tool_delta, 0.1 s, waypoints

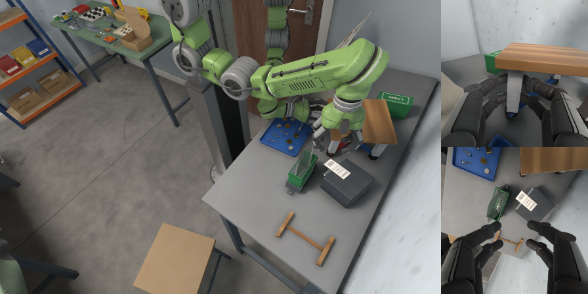R 219 556 400, 0 100 0, 97 0 -25, 43, tips 18 -29 146, 18 29 146, -18 29 146, -18 -29 146. L 322 731 677, 98 17 -14, -13 -2 -99, 14, tips 18 16 145, 18 -15 146, -18 -17 145, -18 14 143. Base. Camera 817, -14 78 61, 98 18 0

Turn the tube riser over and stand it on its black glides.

R500499500500500500501i500500500m500499500r500500500 L491500502501503497486t500461474i499551452m499552456r499453465 B501500500
